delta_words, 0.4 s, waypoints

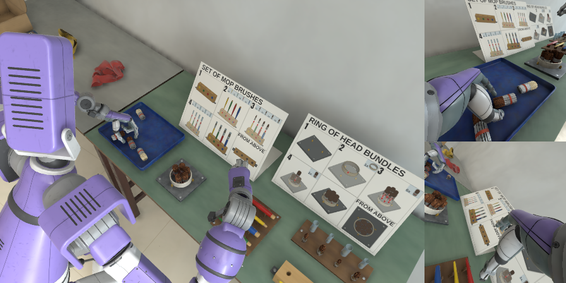R 93 891 546, 25 88 40, -11 -39 92, 96, tips 15 -12 123, 21 106 124, 4 106 125, -13 107 122. L -345 1040 856, 24 86 -46, -89 0 -46, 22, tips 15 -21 124, 15 -73 125, 6 -44 74, -10 -40 66. Base. Camera 1062, 0 78 63, 100 0 0

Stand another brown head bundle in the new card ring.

R right 0t500500500i500500500r500500500 L right 0 close 10t500493500i500507500m500501499r500499500
